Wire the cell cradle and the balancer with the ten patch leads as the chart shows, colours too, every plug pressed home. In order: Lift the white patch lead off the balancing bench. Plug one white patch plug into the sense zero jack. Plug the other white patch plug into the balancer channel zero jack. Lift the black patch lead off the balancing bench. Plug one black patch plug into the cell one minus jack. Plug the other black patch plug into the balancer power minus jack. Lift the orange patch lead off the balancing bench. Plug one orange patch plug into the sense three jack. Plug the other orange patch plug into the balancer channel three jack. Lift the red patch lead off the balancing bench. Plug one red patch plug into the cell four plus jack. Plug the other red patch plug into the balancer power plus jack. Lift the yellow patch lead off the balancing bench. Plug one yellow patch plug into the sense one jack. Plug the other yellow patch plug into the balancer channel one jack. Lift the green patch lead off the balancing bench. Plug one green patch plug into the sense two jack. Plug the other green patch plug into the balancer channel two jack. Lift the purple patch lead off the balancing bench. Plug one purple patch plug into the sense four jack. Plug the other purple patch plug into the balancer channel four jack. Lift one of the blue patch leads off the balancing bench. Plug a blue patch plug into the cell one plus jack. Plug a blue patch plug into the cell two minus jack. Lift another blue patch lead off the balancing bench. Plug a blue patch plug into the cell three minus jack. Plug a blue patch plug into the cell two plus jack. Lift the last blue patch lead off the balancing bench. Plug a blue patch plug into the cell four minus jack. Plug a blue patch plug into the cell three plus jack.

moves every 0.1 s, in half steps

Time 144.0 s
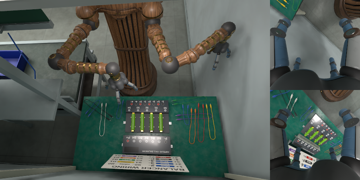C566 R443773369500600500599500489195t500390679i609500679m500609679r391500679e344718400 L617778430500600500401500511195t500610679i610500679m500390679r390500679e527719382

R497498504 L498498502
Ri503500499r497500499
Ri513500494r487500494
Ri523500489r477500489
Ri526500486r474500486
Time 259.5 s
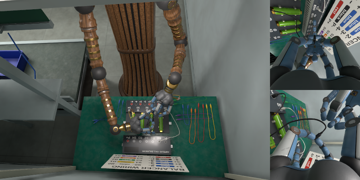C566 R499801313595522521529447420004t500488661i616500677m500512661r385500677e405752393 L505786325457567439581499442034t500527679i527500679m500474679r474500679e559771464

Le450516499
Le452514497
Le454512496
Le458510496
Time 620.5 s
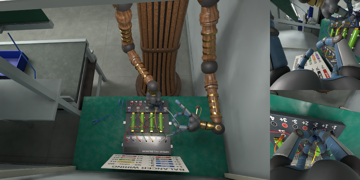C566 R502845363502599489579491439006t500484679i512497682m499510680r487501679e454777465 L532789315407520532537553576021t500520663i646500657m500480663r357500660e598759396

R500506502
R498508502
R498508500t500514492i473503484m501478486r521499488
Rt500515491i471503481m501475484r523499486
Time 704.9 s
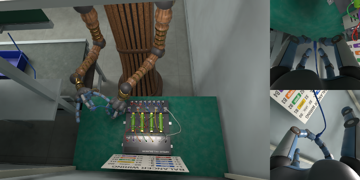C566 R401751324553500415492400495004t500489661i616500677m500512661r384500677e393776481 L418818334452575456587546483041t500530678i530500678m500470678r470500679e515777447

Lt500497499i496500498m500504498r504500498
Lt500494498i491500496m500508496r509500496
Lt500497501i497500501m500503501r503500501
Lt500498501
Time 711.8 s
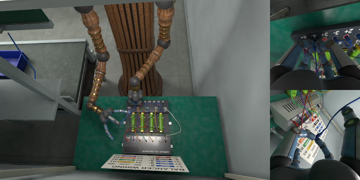C566 R435815311583517446515402491004t500489661i616500677m501513662r384500677e403776446 L462847366493596474584520550006t500512678i514500678m500487678r488500678e528777469

L500512502t500479486i469500478m500530479r531500478
L502514502i469500477m500530478r531500477
L502514502t500479486
L500516502
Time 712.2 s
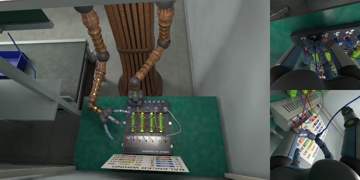C566 R435815311583517446515402491004t500489661i616500677m501513662r384500677e403776446 L462849366493596474584520550006t500512678i513500678m500487678r488500678e528777469

L500518502
L502518502
hold
hold
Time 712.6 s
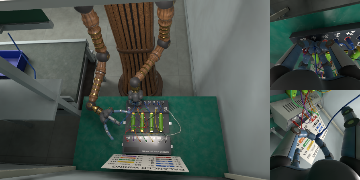C566 R435815311583517446515402491004t500489661i616500677m501513662r384500677e403776446 L462850366493596474584520550006t500512678i513500678m500487678r488500678e528777469

hold
Lt500482488i472500480m500527481r527500480
Lt500495494i488500490m500512491r511500490
Lt500509500i506500499m500493499r492500499
Lt500515501i513500501m500487501r486500501
Lt500516503i515500503m500485503r484499503
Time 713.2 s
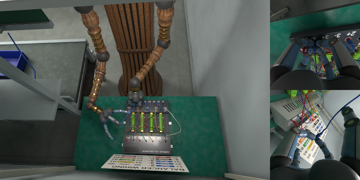C566 R435815311583517446515402490004t500489661i616500677m501513662r384500677e403776446 L462851366493596474584520550020t500520676i520500677m499480676r479501677e528777469

Lt500511503m501486504r489499503
Lt500508503m501490503r496500501
L500504504t500507503i506500502m501493502
L500502504t500508503r501500500
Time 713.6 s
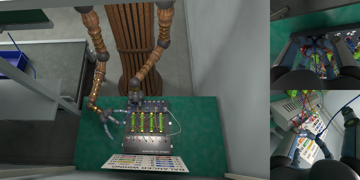C566 R435815311583517446515402491004t500489661i616500677m501513662r384500677e403776446 L462850366493596474584520551036t500525677i526500678m499470679r472500679e528777469

L500498504t500502502i499500500m501503499r504500499
L500494504t500502501i499500500m501503499r503500499
L500490502i499500499r500500499
L500480502t500502500i502500500m501500500r497500500
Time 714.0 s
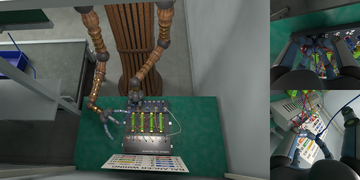C566 R435815311583517446515402491004t500489661i616500677m501513662r384500677e403776446 L462849366493596474584520551035t500527678i526500678m499473678r475500678e528777469

L500466502i503500501m501499501r496500501
L500454508t500504501i505500501m501495501r494500501
L503444518
R506502502504498500500 L508436536t500505500i506500500m500494500r494500500
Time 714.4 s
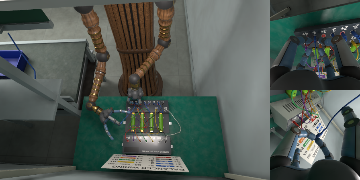C566 R435815311583518447514402490004t500489661i616500677m501513662r384500677e403776446 L462838368493596474584520550043t500531679i531500679m500469679r469500679e529776471

R516504503510494498500 L515432559t500504500
R526506507518490497500 L521436557496508498500t500495500i496500500m500505500r504500500
R535510510526486497500 L521442529488518497500t500495500i496500500m500505500r504500500
R539508510530484497500 L520452497482526495500t500494500i495500500m500506500r504500500
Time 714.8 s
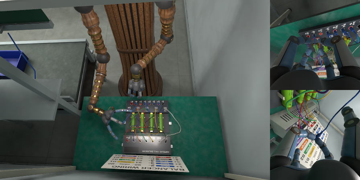C566 R442817313588522457513404476004t500489661i616500677m501513662r384500677e404775441 L466824377491594468589522541038t500529679i530500679m500471679r470500679e535775480

R539508510532482496500 L517462473482530493500t500498499i499500499m500502499
R537504512532482496500 L514468463480530493500t500494498i493500497m500508497r507500497
R537500516532482496500 L514468461480530495500t500499500i498500500m500501500r502500500
R535494518530482497500 L514468463480530495500t500498499i497500499m500504499r503500499
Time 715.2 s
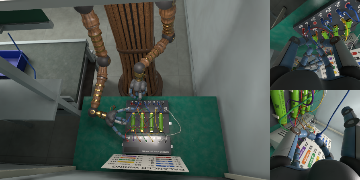C566 R450818316593527476514412454004t500489661i616500677m501513662r384500677e406772433 L469816368487589457596522515030t500525678i526500678m500475678r474500678e538774481

R531490519530482497500 L516468463478530495500t500494497i492500496m500509496r508500496
R529490521532480496500 L516470465478530495500t500502501i501500501m500498501r500500501
R529484521532480496500 L514468463478530495500
R527480519530482497500e516478449 L514468461478530495500
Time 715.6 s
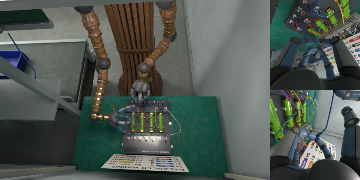C566 R457816321596528496519425437004t500489661i616500677m501513662r384500677e408769424 L472809359478582447598518488032t500526679i525500678m500475678r475500678e541773482

R523478519530482497500e516478449 L516468463480530495500
R521474517530480497500 L516468463480532497500
R519470515530482497500 L514470463480532497500
R517472513528484497500 L514468463478530495500
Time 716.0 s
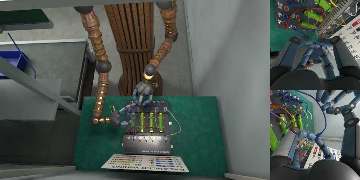C566 R461810325596523514526441424004t500489661i616500677m501513662r384500677e410765414 L475802349467575442592511462034t500527679i527500679m500473679r474500679e544773481

R511476512522486497500 L514468463478530495500
R506482510512490497500 L506468462480528495500
L494466460480526497500
L476470467486520499500
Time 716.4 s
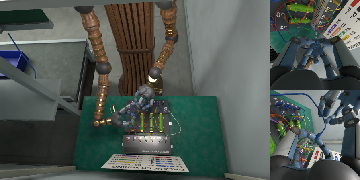C566 R463807326595521522530447421004t500489661i616500677m501513662r384500677e411762410 L475795340457567439582501443034t500527679i527500679m500473679r474500679e544773477

L459480480494510498500
L460488492
R498498502 L478494501
hold
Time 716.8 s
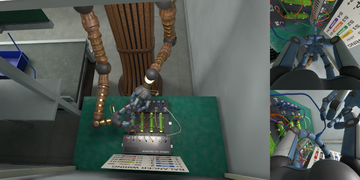C566 R462807326595521522530446421004t500489661i616500677m501513662r384500677e411762410 L468792338456566440580500441034t500527679i527500679m500473679r474500679e541775472

R500498502502500500500
L502500502
hold
hold
hold
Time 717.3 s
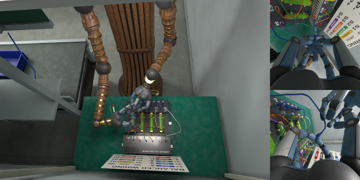C566 R462807326595520522530447420004t500489661i616500677m501513662r384500677e411762409 L469793338456566440581500441034t500527679i527500679m500473679r474500679e541775473

L496498502
R500498504
hold
hold
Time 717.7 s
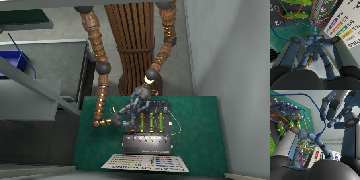C566 R462807326595520522530447420004t500489661i616500677m501513662r384500677e411762409 L468793338456566440581500441034t500527679i527500679m500473679r474500679e540775472

L494510490
L485524479500498498500
L481530473502496498500
L481528473502496498500
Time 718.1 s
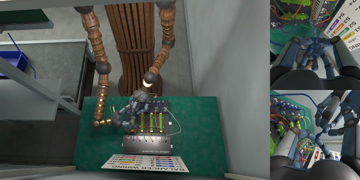C566 R462807326595521522530447420004t500489661i616500677m501513662r384500677e411762409 L465798333458567440582499442034t500527679i527500679m500473679r474500679e537776469

L485522481
L489514486
L492512490
L492512490
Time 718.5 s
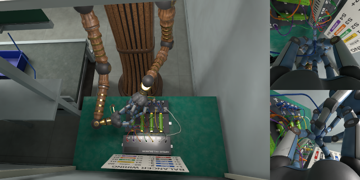C566 R462807326595520522530447420004t500489661i616500677m501513662r384500677e411762409 L463802329458568439582499442034t500527679i527500679m500473679r474500679e534776466

L494506494
hold
hold
Lt500495500i496500500m500505500r504500500
hold
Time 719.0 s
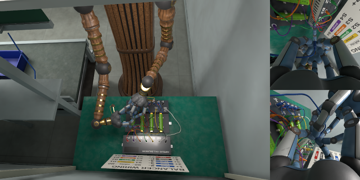C566 R462807326595520522530447420004t500489661i616500677m501513662r384500677e411762409 L462803329458568439582499443033t500526679i526500679m500474679r474500679e533777465

Lt500494500i495500500m500505500r505500500
L500500502t500494500i495500500m500506500r505500500
Lt500494500i495500500m500505500r505500500
Lt500494500i495500500m500506500r505500500
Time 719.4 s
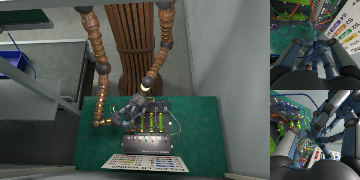C566 R462807326595520522530447420004t500489661i616500677m501513662r384500677e411762409 L462803329458568439582499443019t500518679i520500679m500480680r480500679e533777465

Lt500499500i495500500m500504500r500500499
Lt500498499i498500500m500503499r502500499
Lt500495496i494500496m500507495r507501496
Lt500498499i498500499m500503499r503500500
Lm501502499r500501500
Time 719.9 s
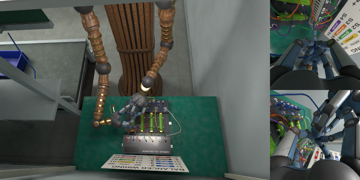C566 R462807326595520522530447420004t500489661i616500677m501513662r384500677e411762409 L462803329458568439582499443012t500515678i518500679m499484679r482500679e534777465

Lt500496498i492500496m501507497r506501497
Li491500496m501508496r507501496
Lt500495498m501508496
hold
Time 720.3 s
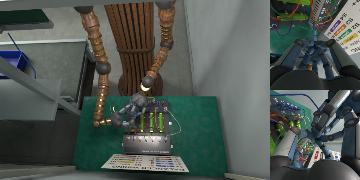C566 R462807326595520522530447420004t500489661i616500677m501513662r384500677e411762409 L462803329458568439582499443010t500515678i517500679m499485679r483500678e534777465

hold
Rt500509493i502500499m499484488r498500499 Lt500495497i491500495m502508496
Rt500502497i514500492m499493494r486500493 Li489500494m502509495r506501497
Rt500494500i522500487m499504499r479500487 Lt500494496i488500493m502510494r508501496
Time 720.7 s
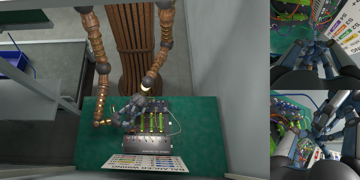C566 R462807326595520522530447420005t500488661i623500673m501513661r375500673e411762409 L462803329458568439582499443009t500514678i516500679m499485678r484499678e534777465

Rt500491501i522500486m499508501r476500484 Lt500493496i487500493m502511494
Rt500491502i516500489m500508502 Lt500493496i490498495m502512493r509501495
Rt500492503i512501490m500507502r490500492 Lt500492496i490498495m501513493
R494496500t500496502i513501489m500504502 Lt500491495i489498494m501514492r509500495
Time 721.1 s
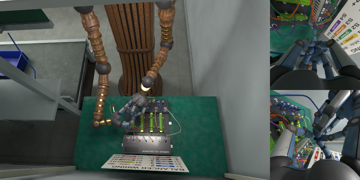C566 R462807326595520522530447421022t500478663i642499661m500520662r356500659e411762409 L462803329458568439582499443007t500513678i513501677m500487678r486500677e533777465

R482494497t500500501i511501489 Li488498493r510500495
R472490495t500502500i508501492m500501501 Lt500490494i487498492m501515491r511500494
R470488495i502500498m500499500 Lt500489493i486498491m500517490r512500493
R464478496i499500501 Lt500488493i485498491m500518489r513500492
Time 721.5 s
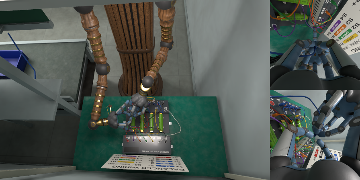C566 R456805324595520522529447420022t500480663i646500658m500521663r354500658e409761408 L462803329458568439582499443007t500513677i513501677m499487678r486500677e533777465

R454464492 Lt500490494i488498493m500516491r511500494
R443452489498500500500i501500499e469494487
R439448487e447494489
R439448489e437492489 L500498504502498500500
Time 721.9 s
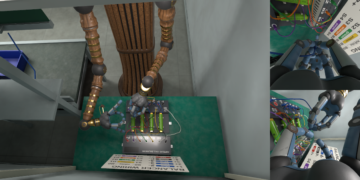C566 R443795321595521521530447421021t500480663i645500659m500521663r354500658e402761407 L462803329458568439582499443007t500513677i513501677m499487678r486500677e533777465

R447456491e443490489 L503500512506492500500
R460466494e455490488 L503504520510486502500
R480482499e476492491 L505506530514478503500
R496494502 L510506534518472503500t500489493i487498492m500517489
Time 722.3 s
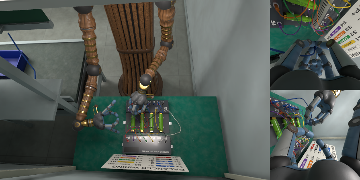C566 R436789320595521521529447421021t500480663i645500659m500521663r354500658e393760406 L463804334465573441589505455007t500513677i513501677m499487678r486500677e534776466

R502498504 L508508538520470503500t500487493i485498491m500520488r514500492
L508510538522470503500t500486491i482498489m500522486r516500490
L508510538522470503500t500485490i481498488m500523485r517500489
L506510538522468503500
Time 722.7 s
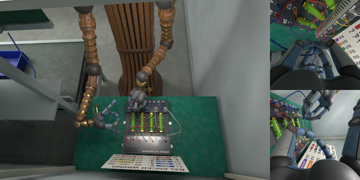C566 R436789320595521521529447421021t500480663i645500659m500521663r354500658e393760406 L466807342477581446597513478006t500512677i512501677m499487677r486500676e533776467

L508510536522468503500t500486492i479499487m501523486r520500488
L508510536522470503500
L508510538522470503500
L508508536522470503500
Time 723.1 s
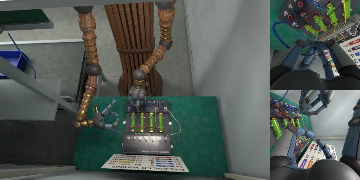C566 R436789320595521521529447421021t500480663i645500659m500521663r354500658e393760406 L468810350486589456598518505006t500513678i512501677m499487678r486500677e532777466

L508508536522470503500
L508510538522470503500
L510510538522470503500
L510512536522470503500
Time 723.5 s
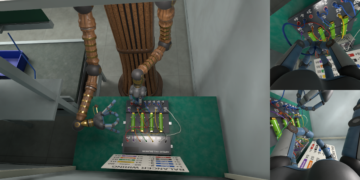C566 R436789320595521521529447421021t500480663i645500659m500521663r354500658e393760406 L470812358493594468594517530006t500513678i512501677m499487678r486500677e530777465

L508516536522470503500
L508528534522470503500
L507552526516478503500
L505572518510486502500
